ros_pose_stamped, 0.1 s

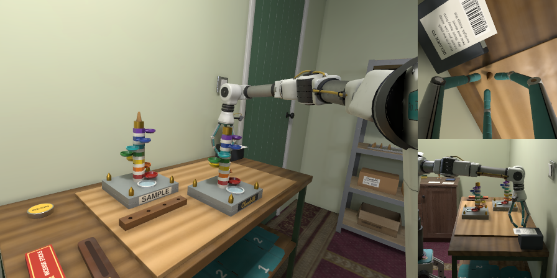R 673 -595 62, 11 -7 -99, -49 87 -12, 34, tips 0 -23 200, 21 12 199, -21 12 199. Base. Camera 152 290 310, 55 -81 -18, -82 -57 7
pose: {position: {x: 0.6731, y: -0.5945, z: 0.0624}, orientation: {x: -0.255, y: 0.965, z: -0.049, w: 0.043}}
gripper: {position: 0.0341}
thumb: {thumb_x: 0.0000, thumb_y: -0.0227, thumb_z: 0.1995}
index: {index_x: 0.0205, index_y: 0.0120, index_z: 0.1991}
middle: {middle_x: -0.0208, middle_y: 0.0118, middle_z: 0.1989}
base: {forward: 0.0000, left: 0.0000, turn_left: 0.000}

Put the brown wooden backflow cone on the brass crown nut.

pose: {position: {x: 0.6729, y: -0.5947, z: 0.0478}, orientation: {x: -0.259, y: 0.964, z: -0.046, w: 0.047}}
gripper: {position: 0.0319}
thumb: {thumb_x: 0.0000, thumb_y: -0.0217, thumb_z: 0.1995}
index: {index_x: 0.0215, index_y: 0.0120, index_z: 0.1991}
middle: {middle_x: -0.0208, middle_y: 0.0128, middle_z: 0.1989}
base: {forward: 0.0000, left: -0.0001, turn_left: 0.000}
